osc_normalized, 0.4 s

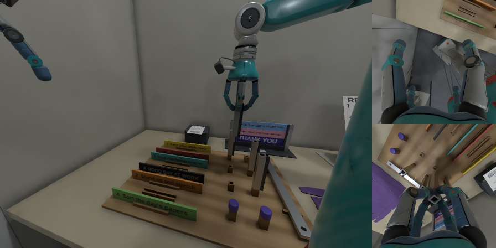R 301 -462 243, -1 1 -100, 45 -89 -1, 11, tips 0 -13 123, 14 0 124, 0 11 124, -16 0 123. L 418 6 325, 0 0 -100, 0 -100 0, 126, tips 0 73 123, 73 0 123, 0 -73 123, -73 0 123. Base. Head -46 17. Camera 141 -67 311, 66 -68 -30, -72 -70 0

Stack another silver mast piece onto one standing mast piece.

[0.284, -0.579, 0.197, 0.009, 0.001, -0.037, 1.00, 0.000, 0.000, 0.000, 0.000, 0.000, 0.000, 0.000, 0.000, 0.000, 0.000, 0.000, 0.000, 0.000, 0.000, 0.000, 0.000, 0.000, 0.000, -1.00, 0.000, 0.000, 0.000, 0.000, 0.000, 0.000, 0.000, 0.000, 0.000, 0.000, 0.000, 0.000, 0.000, 0.000, 0.000, 0.000, 0.000]
